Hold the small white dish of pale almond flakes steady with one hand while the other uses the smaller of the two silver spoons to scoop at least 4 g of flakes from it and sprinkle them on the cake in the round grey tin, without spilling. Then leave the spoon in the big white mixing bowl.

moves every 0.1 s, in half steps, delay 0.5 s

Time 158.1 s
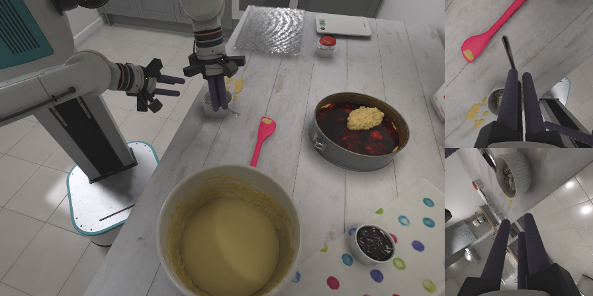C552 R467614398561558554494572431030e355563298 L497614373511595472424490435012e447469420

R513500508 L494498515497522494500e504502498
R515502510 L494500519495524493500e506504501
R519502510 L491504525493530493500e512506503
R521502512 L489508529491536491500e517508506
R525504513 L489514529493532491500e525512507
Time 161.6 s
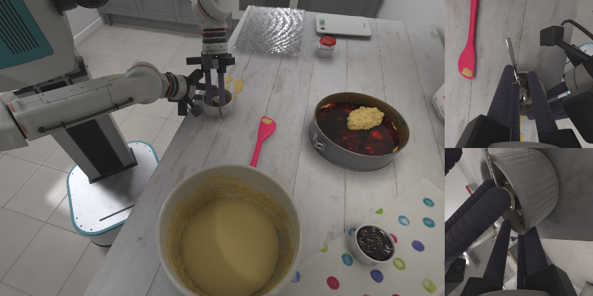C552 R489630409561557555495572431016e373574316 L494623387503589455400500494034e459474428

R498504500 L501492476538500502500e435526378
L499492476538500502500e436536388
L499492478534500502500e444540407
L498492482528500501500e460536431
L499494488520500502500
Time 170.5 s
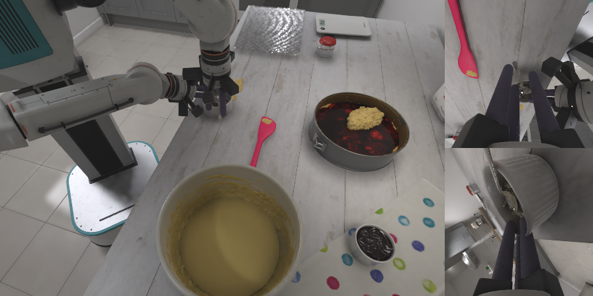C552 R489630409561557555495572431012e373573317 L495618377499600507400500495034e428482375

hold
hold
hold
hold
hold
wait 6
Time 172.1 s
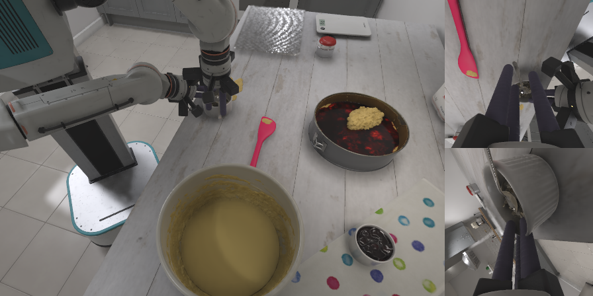C552 R489630409561557555495572431012e373573317 L495618377499600507400500495034e428482375

L496508502502500498500
L496520502506500499500
L496532502506500501500
L498536500504500500500
L498530502
L498518500
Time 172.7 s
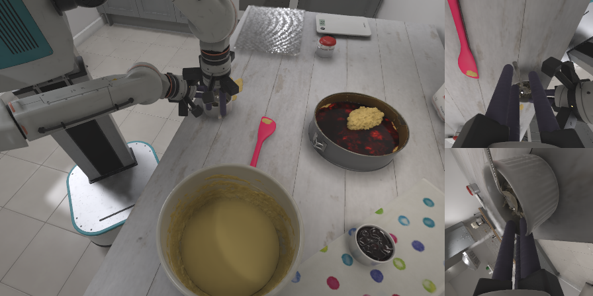C552 R489630409561557555495572431012e373573317 L495618377499600507400500495034e428482375

L496508502
hold
hold
hold
L498498500502500500500
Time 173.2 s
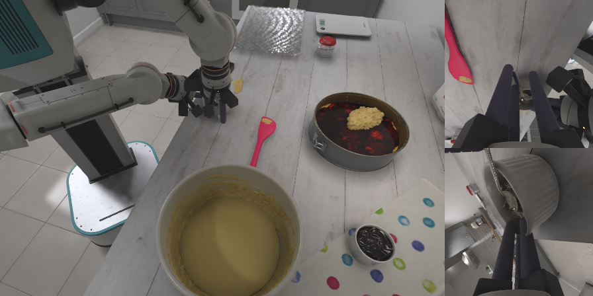C552 R489630409561557555495572431012e373573317 L495626377499599511400500495034e432487371

L498498500502500500477
hold
hold
hold
hold
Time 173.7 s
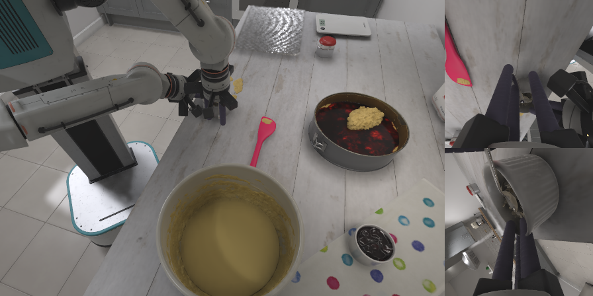C552 R489630409561557555495572431012e373573317 L494628377500599511400500495034e433487371

hold
L498498500500500500494
hold
L498494502
L498488502
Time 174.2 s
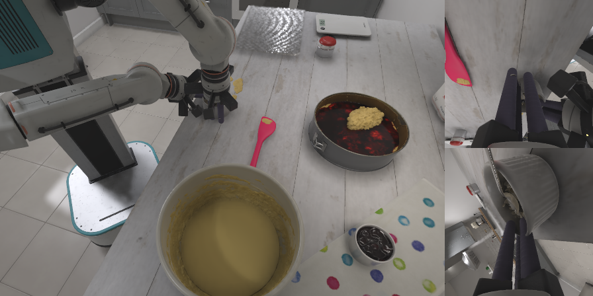C552 R489630409561557555495572431012e373573317 L494628377499599511400500495016e433488370

L498480502496500500500
L498472500492500499500e496482520
L498466502482500498500e505466545
L498462502468500498500
L500460500458500499500e546438622
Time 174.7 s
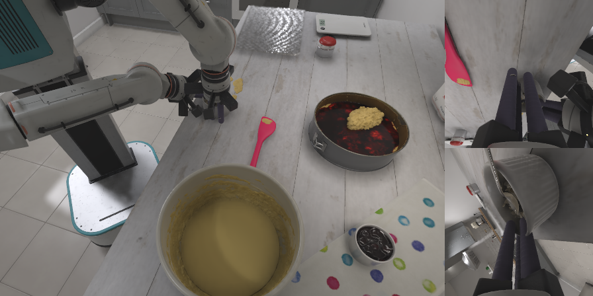C552 R489630409561557555495572431012e373573317 L494627377499599512400500495016e432487370

L500460500454500499500e544450626
L498458500454500497500e536462625
L496458498454500497500e532472622
L496462498458500497500e529486602
L498470500468500498500e521494567
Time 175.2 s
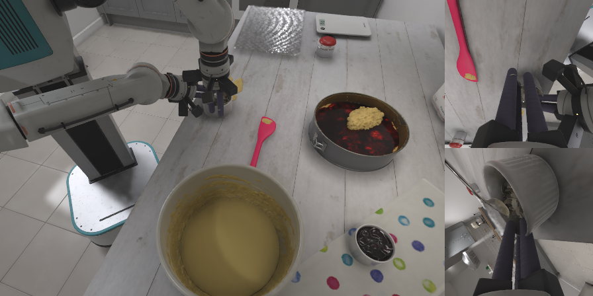C552 R489630409561557555495572431012e373574317 L494620377501600497400500495016e434478383

L498480500480500498500e512500534
L498490500492500499500
hold
hold
hold
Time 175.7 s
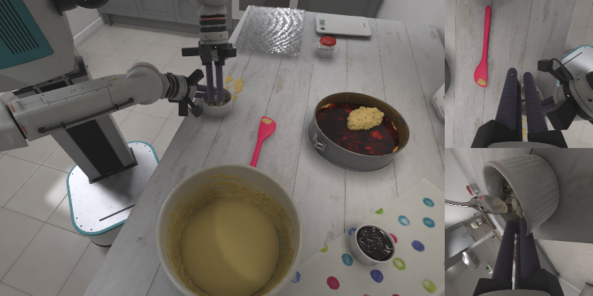C552 R489630409561557555495572431012e373574316 L495609376502590456400500495016e443468416

hold
L498498504490500499500e519506514
L497498508480502498500e533510532
L499500512472502497500e547516548
L498502514468502496500e554524553
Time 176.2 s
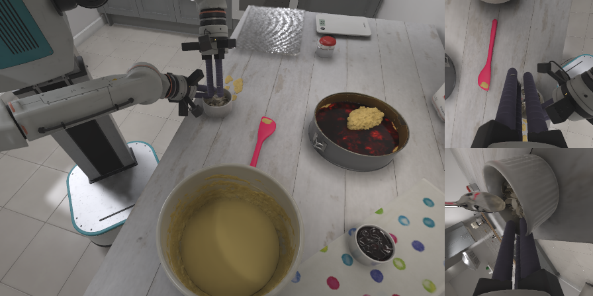C552 R489630409561557555495572431012e373574316 L495607376503585448400500495016e444468421

L497506510476500497500e545522531
L498510502488500497500e532516506
L496510498496500498500e523512491
L496510498498500500500e522512486
L498510500498500500500e520512482
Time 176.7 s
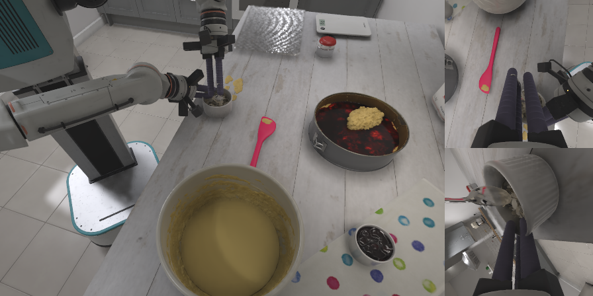C552 R489630409561557555495572431012e373574316 L495607378504576435400501496016e449469427

L498510500e518512480
L498510500502500500500e509508471
L498508502508500501500e499504460
L498508502512500501500e491500459
L498508504514500500500e488498462
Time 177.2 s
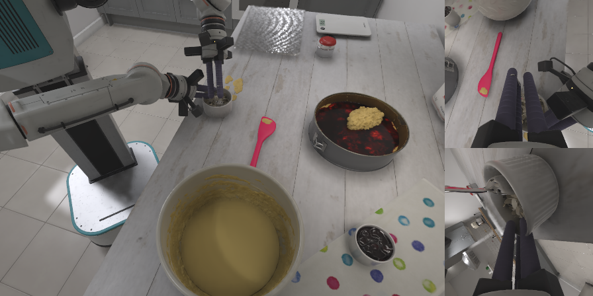C552 R489630409561557555495572431012e373574316 L495610378504569428400502496016e457473430

L497508506514500500500e486498462
L497506506514500500500
L497508506516500502500
L498508504516500502500
L498510504518500500500
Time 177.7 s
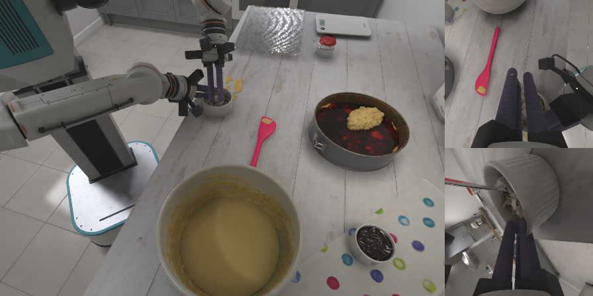C552 R489630409561557555495572431012e373574316 L495613379504574432400502496016e458474421

L498512502520500500500
L498514500522500501500
L498514502522500501500
L498514502522500501500
L498516502522500501500
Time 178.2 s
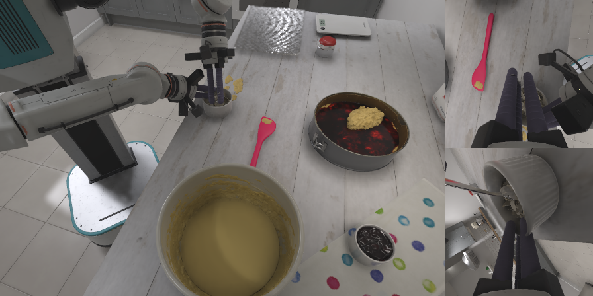C552 R489630409561557555495572431012e373574316 L495616380503583444400502496015e453473411

L498516502522500501500
L498514502522500501500e473526433
L498510500520500500500e471528434
L498508496520500500500e469528438
L497504494522500501500e463532439
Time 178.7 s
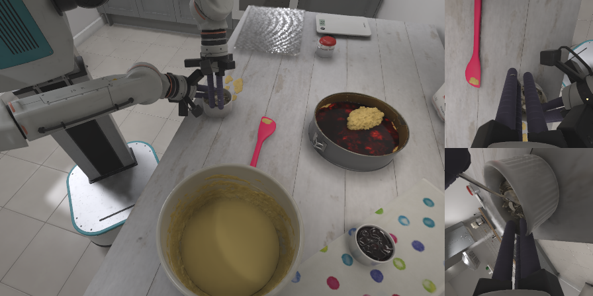C552 R489630409561557555495572431012e373574316 L495620380503592462400502497016e446475396

L497502492522500501500
L499502490522500501500
L499502490524500501500
L499500490528500503500e467538454
L497500492530500503500e474534461
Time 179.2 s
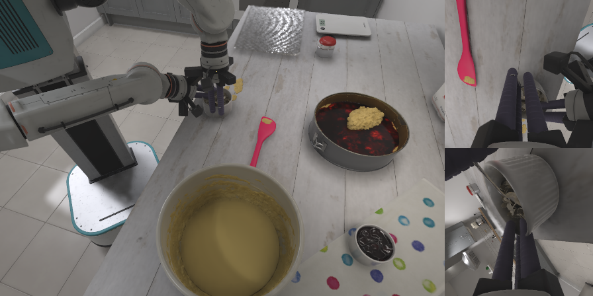C552 R489630409561557555495572431012e373573317 L495624379502598481400501497016e438481380

L499504494534500502500e478540459
L498506496534500500500e484542462
L498504498530500501500e491534471
L498502500522500501500e500524482
L498500502512500499500
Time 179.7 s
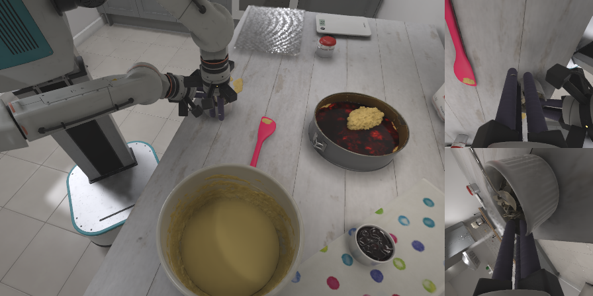C552 R489630409561557555495572431012e373574317 L495625376500600505400501497015e426490365

hold
hold
L498498500
hold
hold
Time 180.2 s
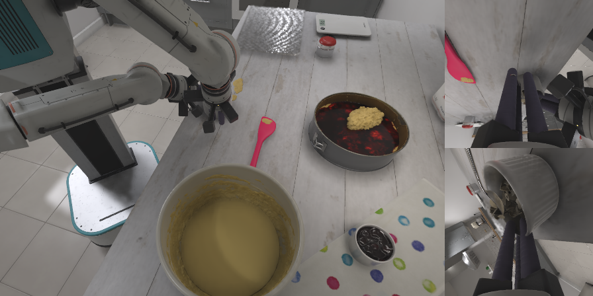C552 R489630409561557555495572431012e373574317 L495626375500595531400501497015e422499357

L500496502502500500500e508500501
L502492504506500501500e510502499
L507488505510500501500e509506495
L514484504514502500500e511512493
L524482501516504500500e520510498
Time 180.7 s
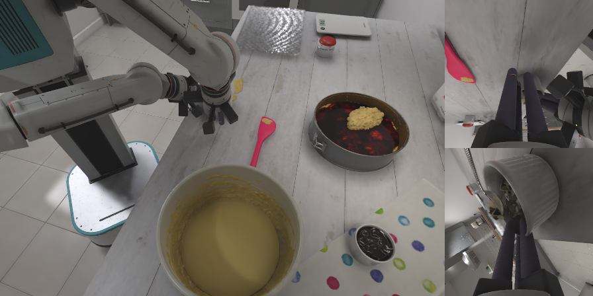C552 R489630409561557555495572431012e373574317 L495626375500595531400501497015e422499357

L535482494514506502500e534506502
L548484487508510501500e547500509
L557486480504514498500e549504510
L563490475500514498500e544514505
L568490471500516500500e542522501
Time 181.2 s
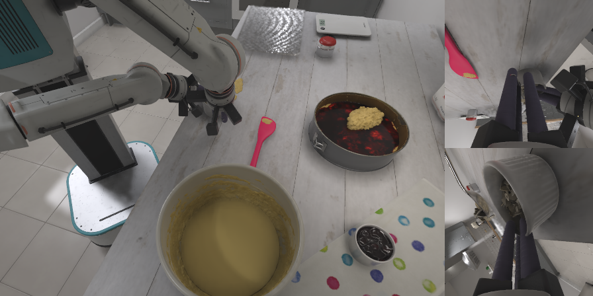C552 R489630409561557555495572431012e373574317 L498624376500592539400500498015e424500357

L570490472498516500500e544522501
L569490474498516498500
L569492474498516498500
L570490472498518500500
L569490474498518500500
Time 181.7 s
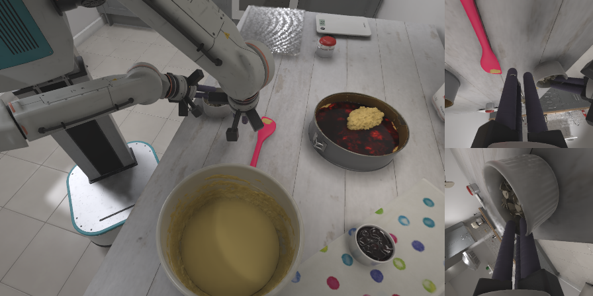C552 R489630409561557555495572431012e373574316 L513621371503590544400499509015e434501359

L569490474498516498500
L567492473498516498500
L569490474496516500500
L569490474498516500500
L569490476498516498500e545542507
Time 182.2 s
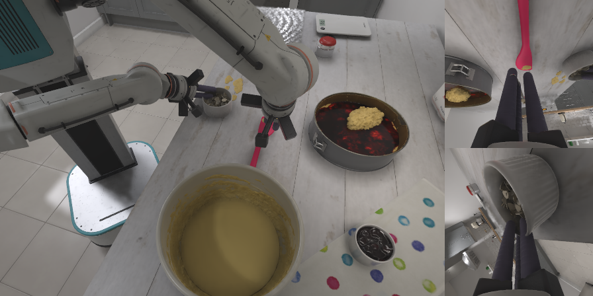C552 R489630409561557555495572431012e373574316 L533618363510590542403499525015e447506360

L569492476498518498500e545546509
L567490475496518498500e549546514
R496502502 L565490477494516497500
L559488479491514493500
L546488481481510488500
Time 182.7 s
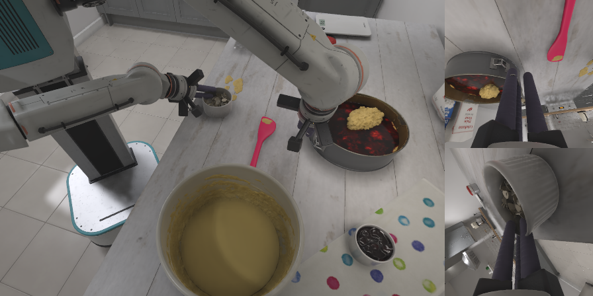C552 R489630409561557555495572431012e373573316 L553617355516591539408499539015e460513364

L532484484474508483500
L517482490468506478500
L509482493467502476500
L502482496464500478500
L498482500464502478500
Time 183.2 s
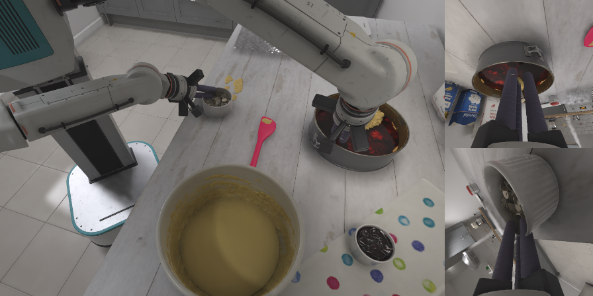C552 R489630409561557555495572431012e373573316 L571615349524592531415504552015e471523368

L498482502465502476500
L498482500464500478500
L498482502464500478500
L498484502464500478500
L498486504464500478500
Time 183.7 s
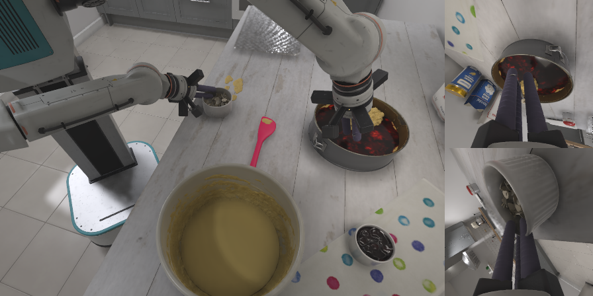C552 R489630409561557555495572431012e373574316 L576611346542591502420536548015e467508373

L496486504464500478500
L496484504465500476500
L496484504463500476500e556526607
L493486505461500473500e556540595
L491488505459502473500e556554589
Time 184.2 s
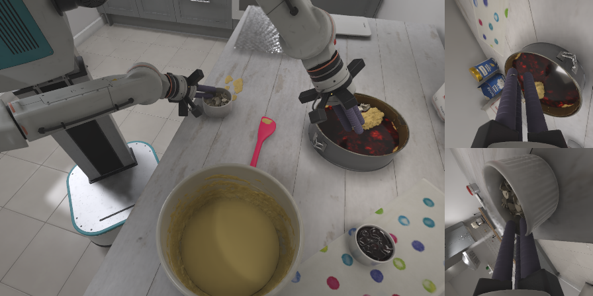C552 R489630409561557555495572431012e373574316 L576607346560575474431566531015e469494391

L493488507461502475500e553564581
L493490509466500478500e545564564
L493492507472500481500e535558542
L495494506480500486500
L497496506487500490500
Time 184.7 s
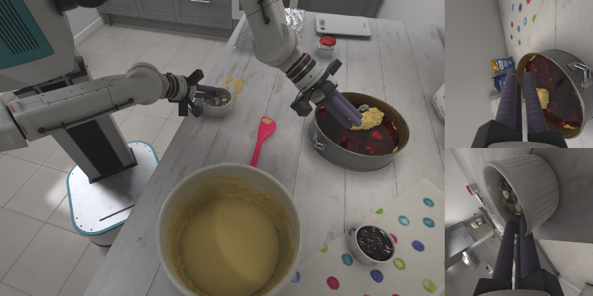C552 R489630409561557555495572431012e373574316 L575604348574547452449586504015e482496420

L498496504
hold
hold
hold
hold
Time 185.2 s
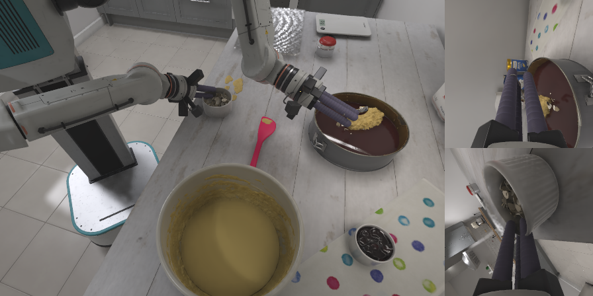C552 R489630409561557555495572431012e373574316 L574602349580520443463591481015e492509435

hold
hold
hold
hold
hold
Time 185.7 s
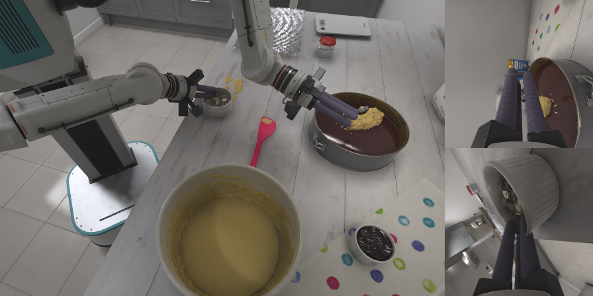C552 R489630409561557555495572431012e373574316 L574602349580519443464591480015e493510435

hold
hold
hold
hold
hold
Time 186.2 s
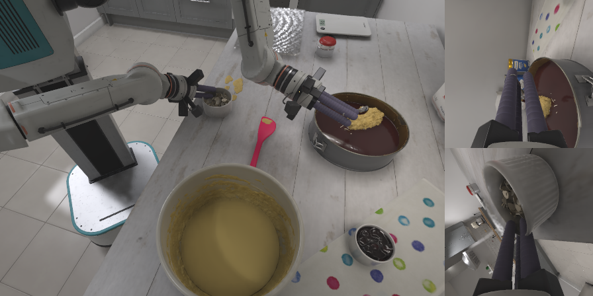C552 R489630409561557555495572431012e373574316 L574602349580519443464591480015e493510435

hold
hold
hold
hold
hold
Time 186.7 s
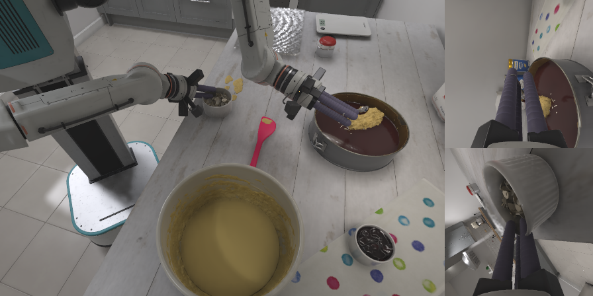C552 R489630409561557555495572431012e373574316 L574602349580519443464591480015e493510435

hold
hold
hold
hold
hold
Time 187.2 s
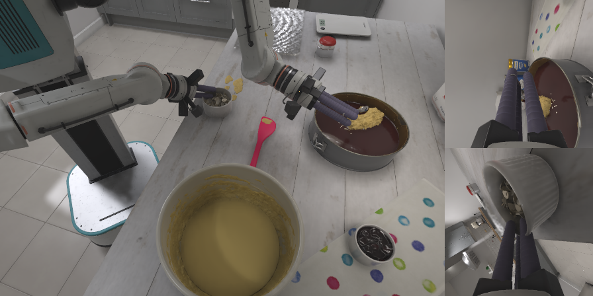C552 R489630409561557555495572431012e373574316 L574602349580519443464591480015e493510435

hold
hold
hold
hold
hold
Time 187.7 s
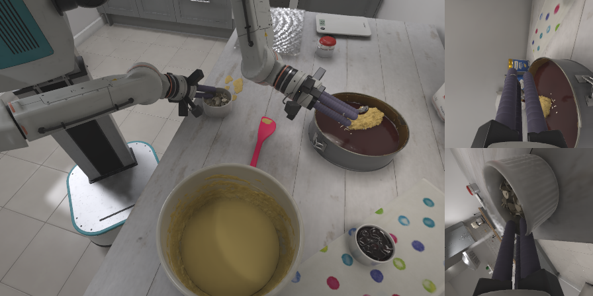C552 R489630409561557555495572431012e373574316 L574602349580519443464591480015e493510435

hold
hold
hold
hold
hold
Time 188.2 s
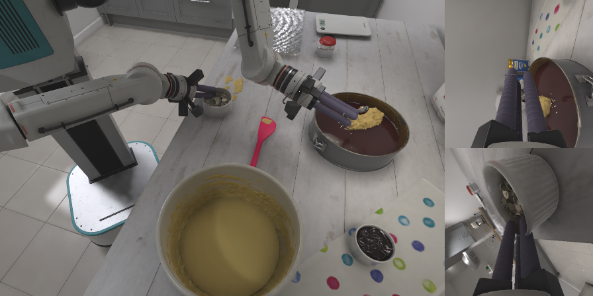C552 R489630409561557555495572431012e373574316 L574602349580519443464591480015e493510435

hold
hold
hold
hold
hold
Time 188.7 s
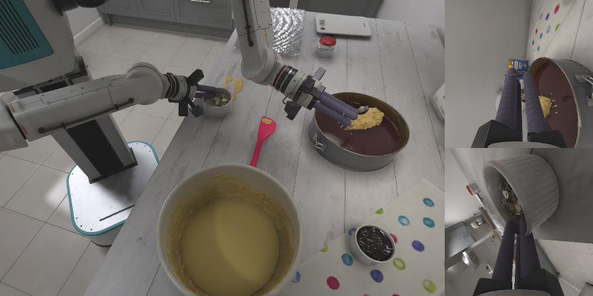C552 R489630409561557555495572431012e373574316 L574602349580519443464591480015e493510435

hold
hold
hold
hold
hold
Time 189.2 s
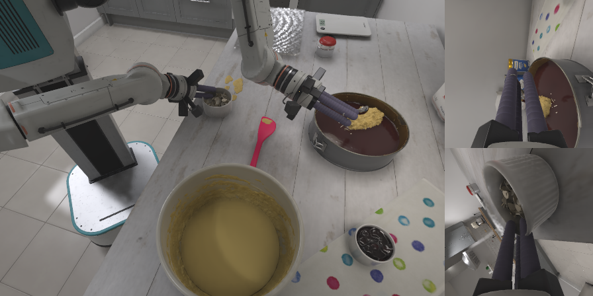C552 R489630409561557555495572431012e373574316 L574602349580519443464591480015e493510435

hold
hold
hold
hold
hold
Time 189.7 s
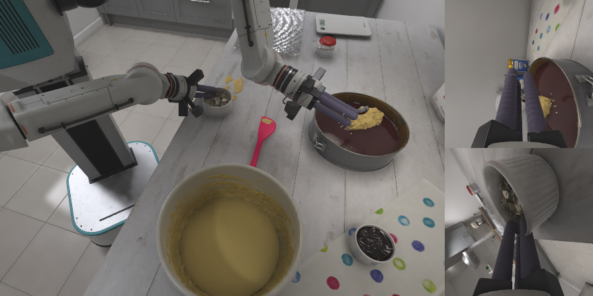C552 R489630409561557555495572431012e373574316 L574602349580519443464591480015e493510435

hold
hold
hold
hold
hold
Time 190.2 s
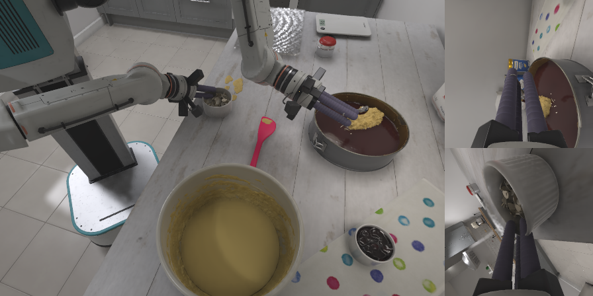C552 R489630409561557555495572431012e373574316 L574602349580519443464591480015e493510435

hold
hold
hold
hold
hold
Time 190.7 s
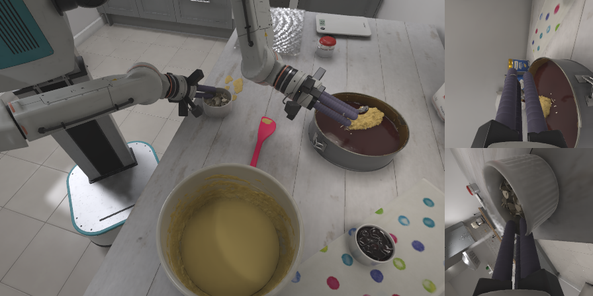C552 R489630409561557555495572431012e373574316 L574602349580519443464591480015e493510435

hold
hold
hold
hold
hold
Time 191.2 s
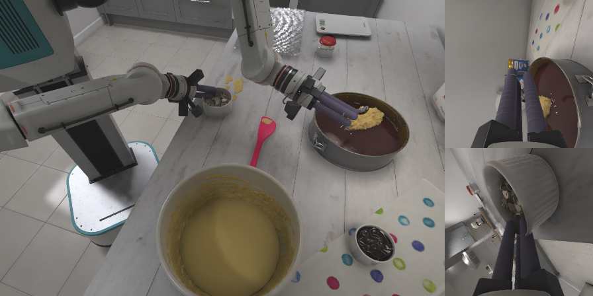C552 R489630409561557555495572431012e373574316 L574602349580519443464591480015e493510435

hold
hold
hold
hold
hold
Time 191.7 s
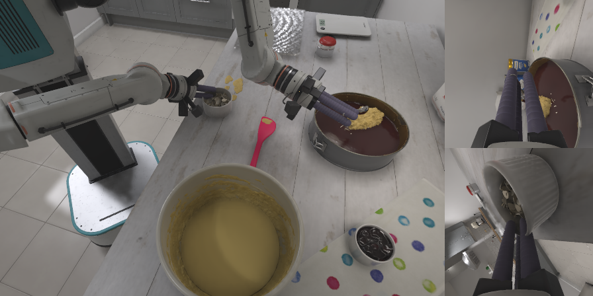C552 R489630409561557555495572431012e373574316 L574602349580519443464591480015e493510435

hold
hold
hold
hold
hold
